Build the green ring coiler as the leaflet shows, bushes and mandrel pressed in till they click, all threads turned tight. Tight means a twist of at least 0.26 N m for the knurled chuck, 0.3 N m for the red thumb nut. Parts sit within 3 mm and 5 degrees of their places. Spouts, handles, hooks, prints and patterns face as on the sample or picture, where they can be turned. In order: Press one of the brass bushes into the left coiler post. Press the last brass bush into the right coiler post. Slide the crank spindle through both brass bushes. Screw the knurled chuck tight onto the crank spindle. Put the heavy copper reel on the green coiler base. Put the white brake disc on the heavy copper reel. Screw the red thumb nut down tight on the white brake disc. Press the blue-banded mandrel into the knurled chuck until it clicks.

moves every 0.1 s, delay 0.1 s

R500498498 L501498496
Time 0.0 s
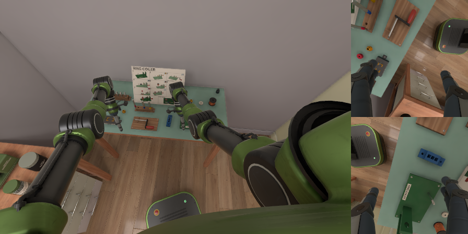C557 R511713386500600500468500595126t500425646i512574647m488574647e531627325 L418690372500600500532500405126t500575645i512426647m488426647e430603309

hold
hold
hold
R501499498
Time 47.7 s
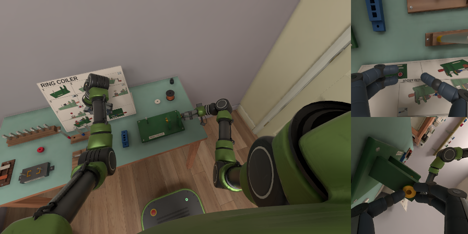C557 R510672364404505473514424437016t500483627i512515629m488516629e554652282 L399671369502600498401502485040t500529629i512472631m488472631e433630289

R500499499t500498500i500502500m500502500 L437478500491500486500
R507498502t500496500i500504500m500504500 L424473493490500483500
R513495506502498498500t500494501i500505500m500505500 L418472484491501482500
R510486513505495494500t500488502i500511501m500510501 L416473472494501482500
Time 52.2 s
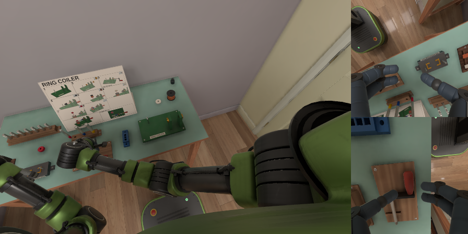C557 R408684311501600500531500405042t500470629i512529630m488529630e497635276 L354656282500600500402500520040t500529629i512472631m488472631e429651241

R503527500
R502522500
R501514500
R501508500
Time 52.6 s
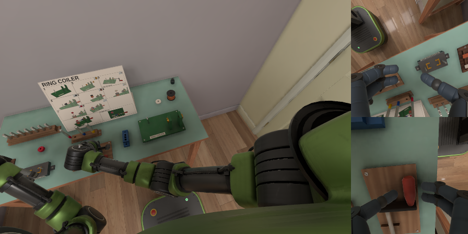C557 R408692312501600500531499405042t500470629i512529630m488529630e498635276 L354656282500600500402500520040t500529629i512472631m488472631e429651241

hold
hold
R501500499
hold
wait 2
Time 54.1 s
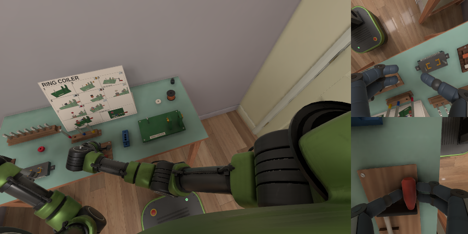C557 R408693312501600500531500405022t500481630i512519631m488520630e498635276 L354656282500600500402500520040t500529629i512472631m488472631e429651241

Rt500499500i500501500m500499501
Rt500508495i500494497m500496498
Rt500517490i500487494m500490494
Rt500521486i500484492m500486492
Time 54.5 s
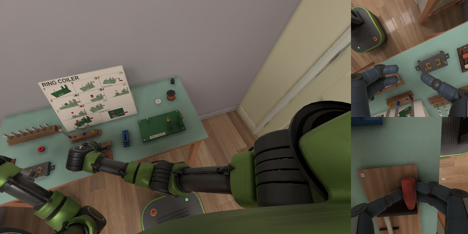C557 R408693312501600500531500405019t500483628i512518630m488518630e498635276 L354656282500600500402500520040t500529629i512472631m488472631e429651241

hold
R501497500t500518488i500484492m500485492
R502489500t500517489
R506480502
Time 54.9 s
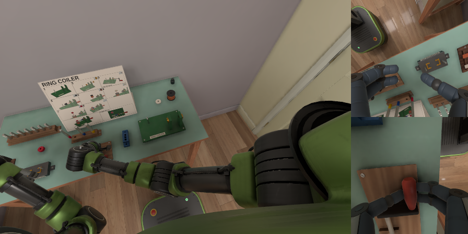C557 R408692312501600500531500405017t500484627i512518630m488518630e498635276 L354656282500600500402500520040t500529629i512472631m488472631e429651241

R519474508502500501500
R536471515505500502500
R554472522508499503500
R567472527509499504500
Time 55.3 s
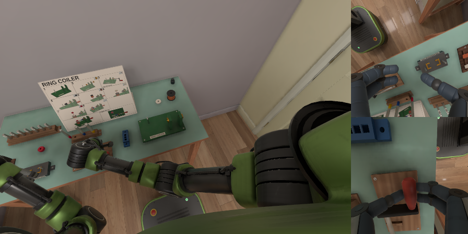C557 R416684316499600504532504405017t500484627i512518630m488518630e506640276 L354656282500600500402500520040t500529629i512472631m488472631e430651241

R575474529510499504500
R578475530511499504500
R578475530511499504500
R579476530511499504500
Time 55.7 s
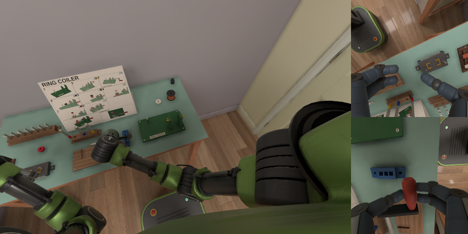C557 R439677325494599515532516407017t500484627i512518630m488518630e526650273 L354656282500600500402500520040t500529629i512472631m488472631e429651241

R579476529511500504500
R580476529512500504500
R580476528512500504500
R580477528512500503500
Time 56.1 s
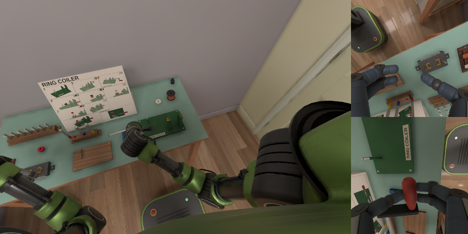C557 R463669335490596526532528409017t500484627i512518630m488518630e545654268 L354656282500600500402500520040t500529629i512472631m488472631e429651241

R580477527512501503500
R579477526512501503500
R576477524512502503500
R571479522512502503500t500517490m500485491
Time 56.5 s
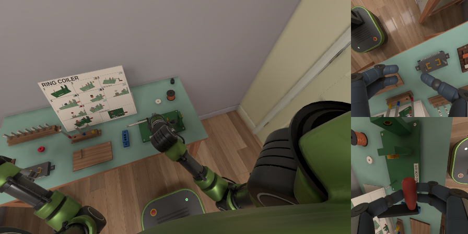C557 R487662344486592537530540413017t500484627i512518630m488518630e560654257 L353656282500600500402500520040t500529629i512472631m488472631e429651241

R559483518510502503500
R544487513508501502500
R527492507505501501500
hold
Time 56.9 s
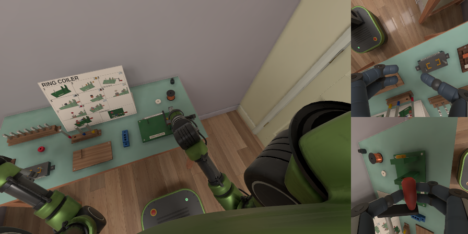C557 R502658349484587546528548417017t500484628i512518630m488518629e566652248 L353656282500600500402500520040t500529629i512472631m488472631e429651241

hold
hold
hold
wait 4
R500500499
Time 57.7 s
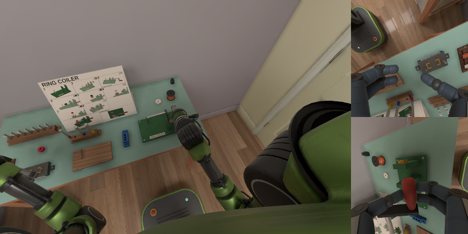C557 R504658350485587547527549417017t500484628i512518630m488518629e566652247 L353656282500600500402500520040t500529629i512472631m488472631e429651241

hold
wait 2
B500499499
B504494494
Rt500517491m500485491 B511485484
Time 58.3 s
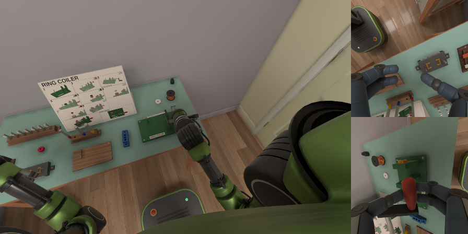C557 R504658350485587547527549417017t500484628i512518630m488518629e567652247 L354656283500600500402500520040t500529629i512472631m488472631e429651242

B520474473
B527463462
B532454454
R503501503 B535449448
